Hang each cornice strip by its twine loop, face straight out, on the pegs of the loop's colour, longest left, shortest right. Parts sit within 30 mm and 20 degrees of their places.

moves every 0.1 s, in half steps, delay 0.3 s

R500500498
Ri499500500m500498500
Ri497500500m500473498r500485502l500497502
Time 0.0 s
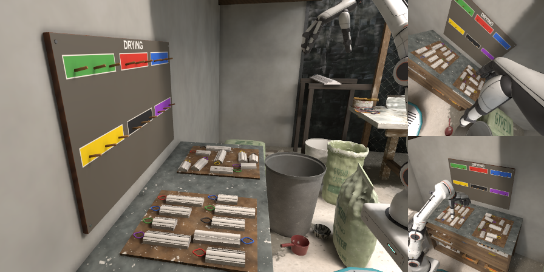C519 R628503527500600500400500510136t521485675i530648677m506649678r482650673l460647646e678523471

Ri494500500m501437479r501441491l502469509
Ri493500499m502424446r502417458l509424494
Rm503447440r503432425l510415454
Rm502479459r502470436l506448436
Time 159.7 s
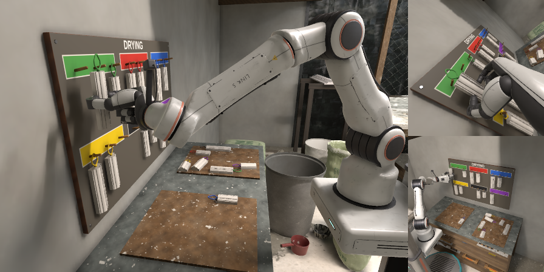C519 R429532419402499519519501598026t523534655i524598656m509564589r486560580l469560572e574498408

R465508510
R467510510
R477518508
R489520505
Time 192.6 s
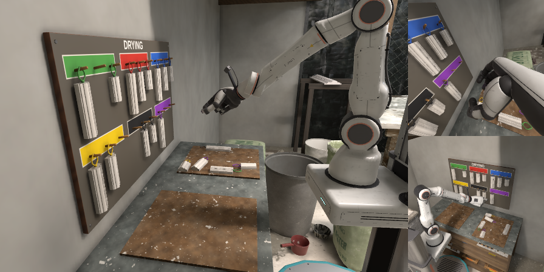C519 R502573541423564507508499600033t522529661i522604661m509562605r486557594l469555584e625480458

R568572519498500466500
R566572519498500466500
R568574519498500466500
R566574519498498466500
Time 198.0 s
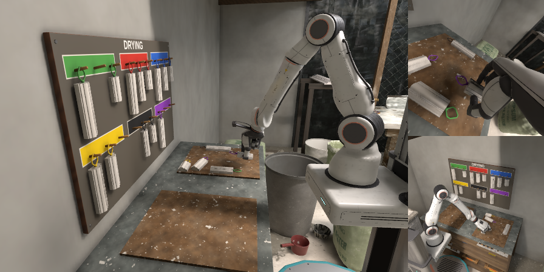C519 R547633560478597503507498600025t523534655i524598656m509563589r486560580l469560572e605488482

R455450527505502532500
R453452528505502532500
R450452531504502532500
R442450534504502534500
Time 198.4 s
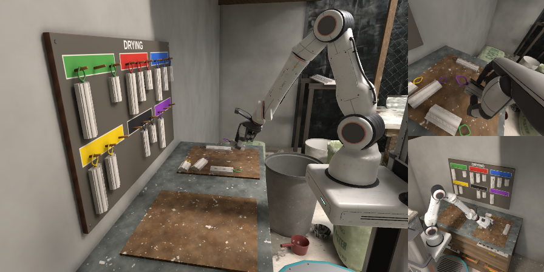C519 R537621566455589506509498600025t523534655i524598656m509564589r486561580l469560572e608486481

R435448538504502536500
R429450540505502538500
R425452540505504538500
R421454541507504537500
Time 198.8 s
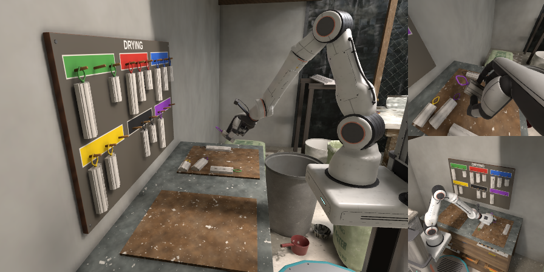C519 R524610574435576509512498599025t523534655i524598656m509564589r486561580l469560572e607487483

R419456540507502537500
R419462538505502538500
R417464540505504540500
R419470538507504539500
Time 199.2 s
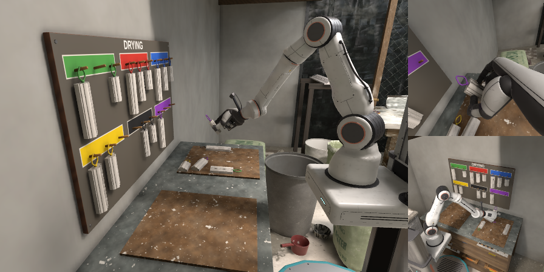C519 R506599583418556513514498599025t523534655i524598656m509564589r486561580l469560572e601492489

R418472534507504537500
R419478532507504537500
R421482529505504538500
R422488525504504536500
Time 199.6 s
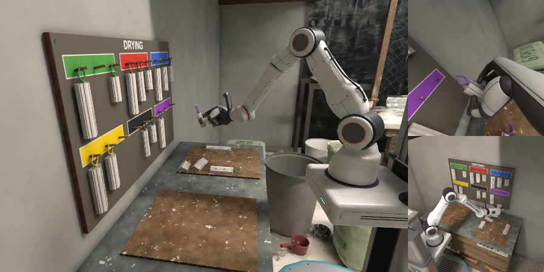C519 R487592591406531515516499599025t523535655i524598656m509564589r486561580l469560572e591501498

R427490522505504532500
R440494514503504522500
R455496511503504512500
R476496504
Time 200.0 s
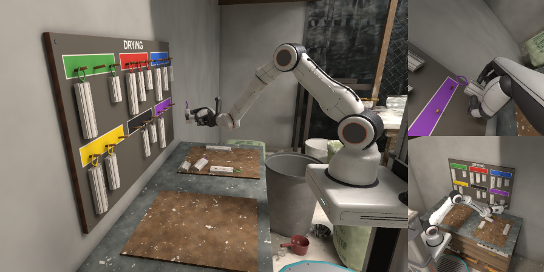C519 R470587597402506517517501599025t523535655i524598656m509564589r486561580l469560572e579515504

hold
hold
hold
hold
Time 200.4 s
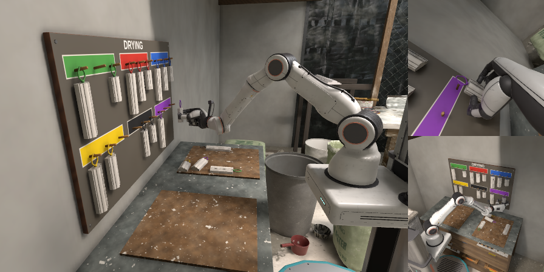C519 R463587599402500518518501598025t523535655i524598656m509564589r486561580l469560572e575520505

hold
hold
hold
R503496497
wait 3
R486498503
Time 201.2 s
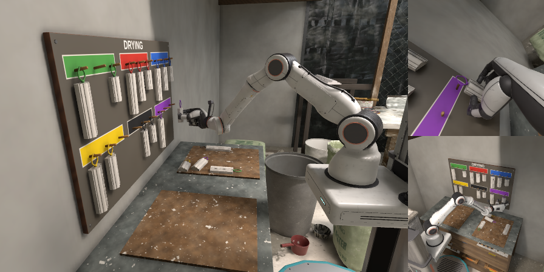C519 R463587599402500519519501598025t523535655i524598656m509564589r486561580l469560572e575520505

R471500507500500502500
R463502507502500501500
R463502507
R464502504
R466508504
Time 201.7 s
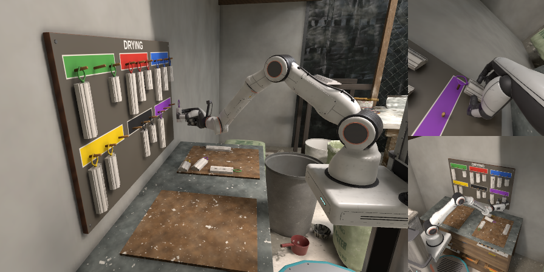C519 R459587600402500519519501598025t523535655i524598656m509564589r486561580l469560572e572524506

R476516504
R486522501
hold
R501502496
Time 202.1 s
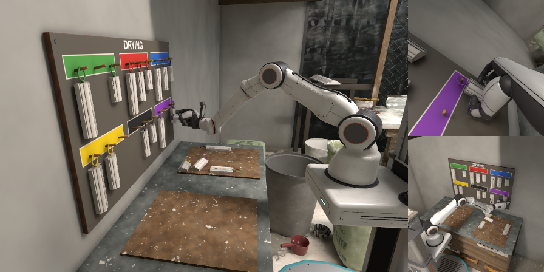C519 R451589602402499518518500598025t523535655i524598656m509564589r486561580l469560572e569530506

hold
R501498498
Rt502507498i501494498
Rt500502499i500498499
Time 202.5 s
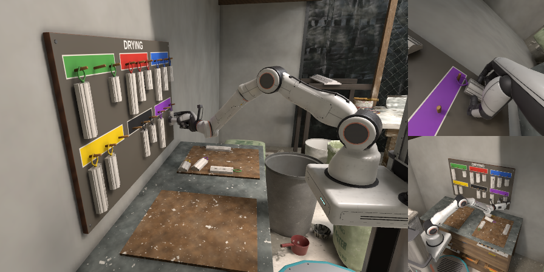C519 R449592602402499519519500598025t523534655i524598656m509564589r486561580l469560572e568532507

Rt500499500i500501500
R504498499i500501500
Rt500498500i500502500
Rt500498501i500502501
R501496498t499498502i499502502
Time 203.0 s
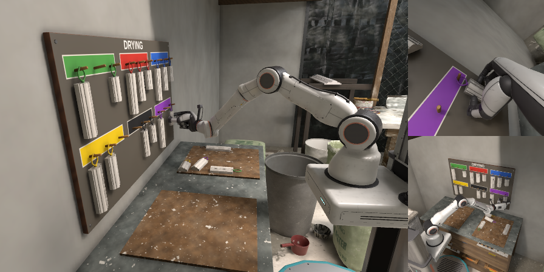C519 R449592602402500519519500598028t522533655i524599656m509564589r486561580l469560572e568532507

Rm500499503r500499502l500499502
Rt500500501m500499508r500496505l500498505
R503498497t501500500m500499508r500497509l501496506
Rm500500509r500500506l501498507
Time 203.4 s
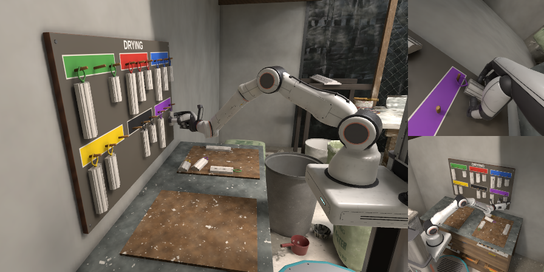C519 R450592602402500519519500598031t522530657i523602658m509564589r486561580l469560572e568532507

R503496497m500499508r500500504l500500505
R503496497m500499506r500500503l500501504
Rr500500503l501500502
Rt500501500m500500502r500500503l501500502
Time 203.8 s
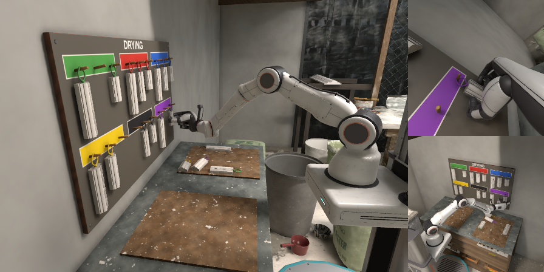C519 R450592602402500519519500598031t523530657i523602658m509563600r486558588l469556580e568532507

R504496499t499499502i499502503r500500503l501499501
R519498495497500497500r500499502l500499501
R540500495493500489500t499499502l500499501
R555502499489498480500t500499502
